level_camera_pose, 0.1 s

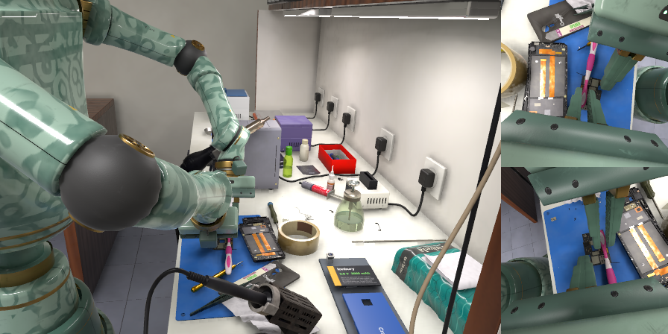R -74 455 710, -2 82 57, 100 -1 5, 0. L -37 446 746, 1 89 -46, -100 -1 -4, 11. Base. Camera 1234, 1 37 93, 100 -2 0
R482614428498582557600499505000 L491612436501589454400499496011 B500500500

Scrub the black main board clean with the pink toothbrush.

L491612436501588453400499496000
